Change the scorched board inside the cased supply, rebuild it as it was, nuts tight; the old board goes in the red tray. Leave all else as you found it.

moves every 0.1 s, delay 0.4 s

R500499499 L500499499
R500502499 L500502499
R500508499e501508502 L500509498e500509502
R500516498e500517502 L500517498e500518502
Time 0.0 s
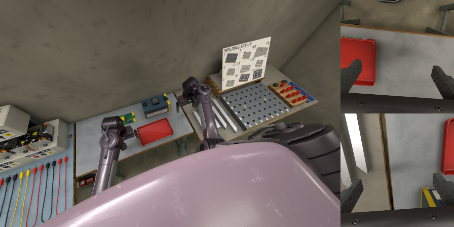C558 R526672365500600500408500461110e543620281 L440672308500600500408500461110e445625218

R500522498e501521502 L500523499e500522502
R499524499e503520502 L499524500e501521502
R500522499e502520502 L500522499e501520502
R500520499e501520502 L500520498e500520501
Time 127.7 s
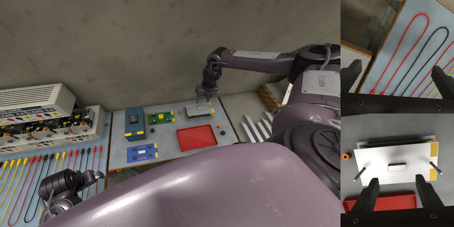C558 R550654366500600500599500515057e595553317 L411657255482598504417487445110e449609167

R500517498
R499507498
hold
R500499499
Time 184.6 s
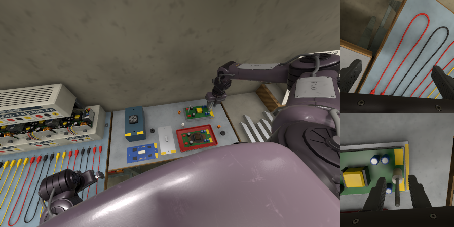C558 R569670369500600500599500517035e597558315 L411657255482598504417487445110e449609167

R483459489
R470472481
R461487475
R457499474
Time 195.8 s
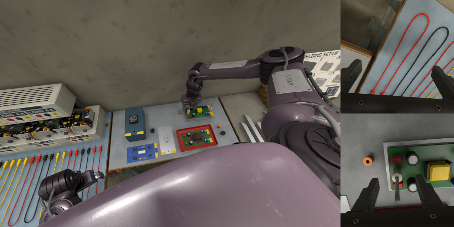C558 R531668363500600500599500517057e581559325 L411657255482598504417487445110e450609167

R478477472500529499500e495493503
R471495464500529500500
R469509461499530500500
R470517462499530500500
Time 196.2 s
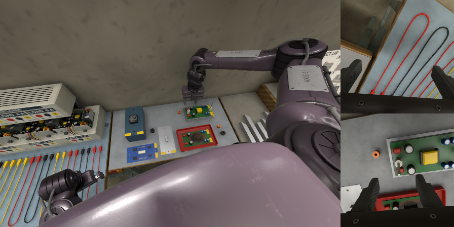C558 R530650361500600500600500504057e586552322 L411657255482598503417487445110e450609167

R470519462500530500500
R470519462500530500500
R470519462500530501500e474515508
R470519463500530501500e472516507
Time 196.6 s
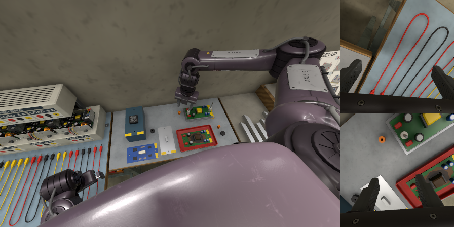C558 R519647348500600500592500461057e584554324 L411658255482598504417487445110e450609168

R471520464500530500500
R476524469500528500500
R484528478500525500500
R491526487500519500500
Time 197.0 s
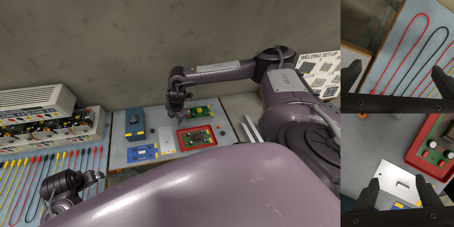C558 R506655332500600500565500424057e574560327 L411657255482598504417487445110e450609167

R497520494500512500500
R500513498500507500500
hold
hold
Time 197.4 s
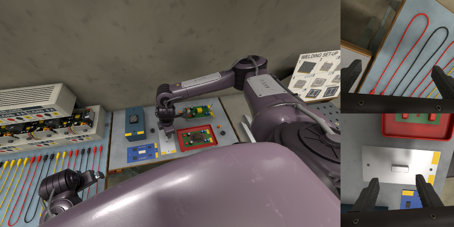C558 R496666319500600500529500404057e563570329 L411657255482598504417487445110e450609168

hold
hold
hold
R501500499
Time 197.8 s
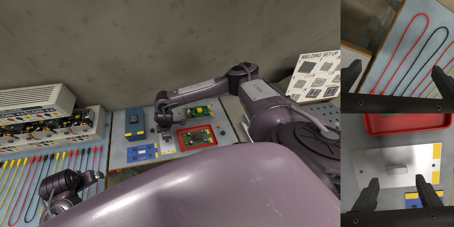C558 R494672317501600500517500401057e561574327 L411657255482598504417487445110e450609168

R502500499
hold
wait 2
R500510500
R500521500
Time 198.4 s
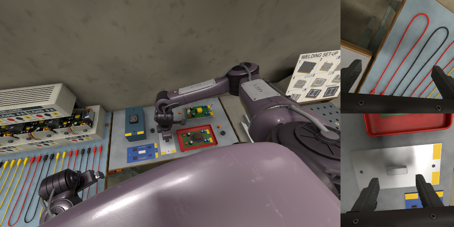C558 R495672318501600500517500401057e561574327 L411657255482598504417487445110e450609168

R500525499
R500523499
R501519499
R501513499
R501506499
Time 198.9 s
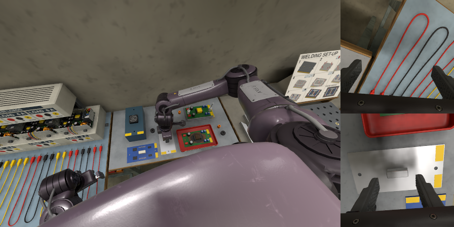C558 R495677318501600500517500401057e560576327 L411657255482598504417487445110e450609168

hold
hold
R500499499500500501474
hold
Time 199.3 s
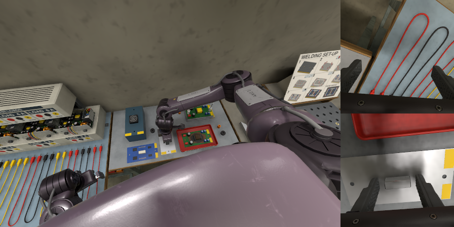C558 R495685318501600500517500401057e559580325 L411657255482598504417487445110e450609168

hold
hold
hold
hold
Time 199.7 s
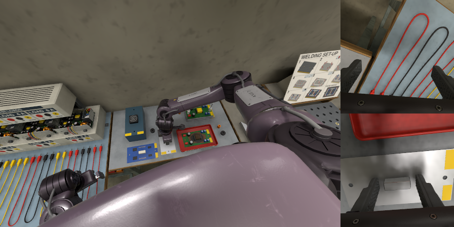C558 R495686318500600500517500401057e559580325 L411657255482598504417487445110e450609168

R500496500
R500491500
R502479501501495500500e502487505
R505464502501486500500e506477508
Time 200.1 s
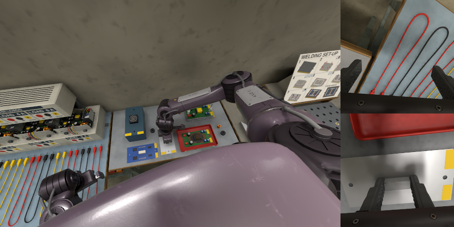C558 R495686318500600500517500401040e559580325 L411657255482598504417487445110e450609168

R510456507500480500500
R518456514500478499500
R526462521500477500500
R532470527499477500500
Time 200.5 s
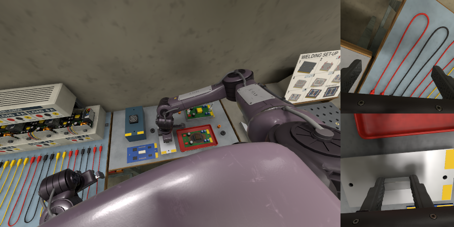C558 R495681318500600500520500402039e560577326 L411657255482598504417487445110e450609167

R536477530499477500500
R536480530500477500500
R537480530501476500500e528482489
R536480531501476499500e526481489
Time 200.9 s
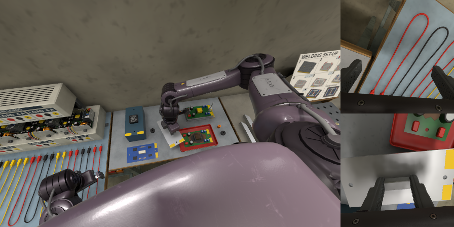C558 R502663324500600501550501414039e570565328 L411657255482598504417487445110e450609168

R536480531500477500500e521486489
R536481530500477500500e521487488
R537480531501476500500
R537481531501476499500
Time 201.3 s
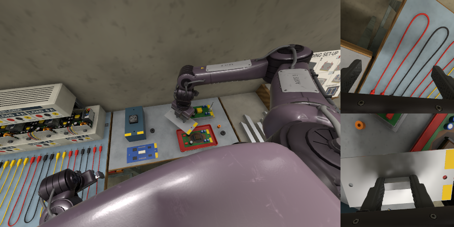C558 R518654337500600500577500437039e584557323 L411657255482598504417487445110e450609167

R536488530500477499500
R534501529500477500500
R527513523500479500500
R516524513500482500500
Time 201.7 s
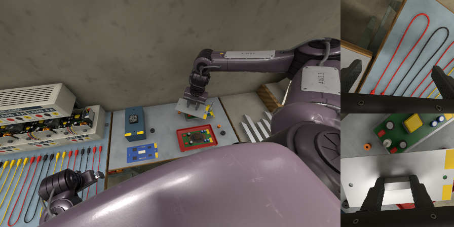C558 R534645352500600500595500468039e594550318 L411657255482598504417487445110e450609167

R506525505501487500500
R501518500501492500500
R500509498501496499500
hold
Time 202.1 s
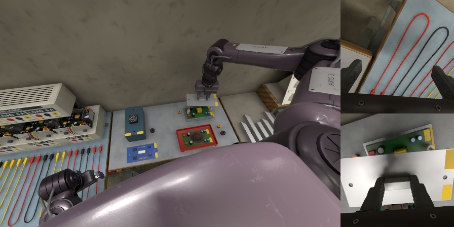C558 R548646364500600499600500501039e597550316 L411657255482598504417487445110e449609168

hold
R499499499
hold
R499500499
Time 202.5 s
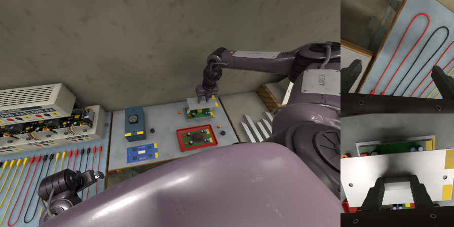C558 R550654366500600500599500515039e595552317 L411657255482598504417487445110e450609167

R499501499
R499502499
R499503498
R499504498
